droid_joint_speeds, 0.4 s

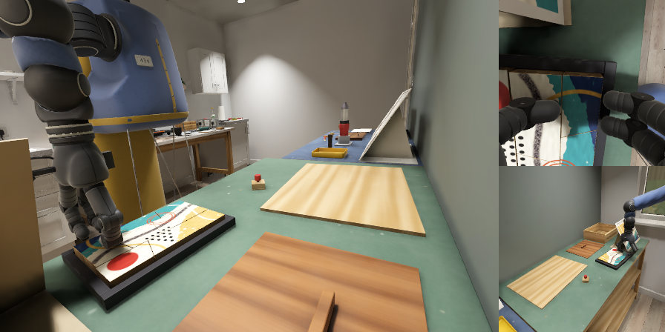R joints 101 82 -122 120 -72 -9 -42, 511 -556 33, 0 1 -100, -98 20 0, 44, tips 0 -35 159, 15 32 160, -15 32 160. Torso joints 726. Camera 929 -769 242, -43 87 -25, 90 42 -7

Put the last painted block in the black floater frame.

[0.04, 0.02, 0.05, 0.03, -0.08, 0.03, 0.02, 0.71, 0.000, 0.000, 0.000, 0.000, 0.000, 0.000, 0.000, 0.000, 0.000, 0.000]
